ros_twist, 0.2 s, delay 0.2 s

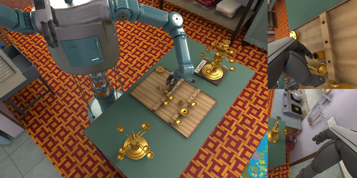R 287 -30 1455, 0 0 -100, 100 0 0, 96, tips 15 -12 123, 21 106 124, 4 106 125. L 249 469 882, 28 -47 -84, 93 -7 35, 37, tips 15 -11 124, 15 -82 126, 6 -43 74. Base. Camera 909 209 1939, -54 3 -84, 15 99 -7

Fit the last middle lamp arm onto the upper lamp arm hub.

right_twist: {linear: {x: 0.000, y: 0.000, z: 0.000}, angular: {x: 0.00, y: 0.00, z: 0.00}}
right_gripper: {position: 0.096}
right_thumb: {thumb_x: 0.000, thumb_y: 0.000, thumb_z: 0.000}
right_index: {index_x: 0.000, index_y: 0.000, index_z: 0.000}
right_middle: {middle_x: 0.000, middle_y: 0.000, middle_z: 0.000}
left_twist: {linear: {x: 0.013, y: -0.020, z: -0.046}, angular: {x: -0.08, y: -0.05, z: 0.01}}
left_gripper: {position: 0.036}
left_thumb: {thumb_x: -0.001, thumb_y: -0.012, thumb_z: 0.000}
left_index: {index_x: 0.000, index_y: 0.000, index_z: 0.000}
left_middle: {middle_x: 0.000, middle_y: 0.000, middle_z: 0.000}
cmd_vel: {linear: {x: 0.000, y: 0.000}, angular: {z: 0.00}}
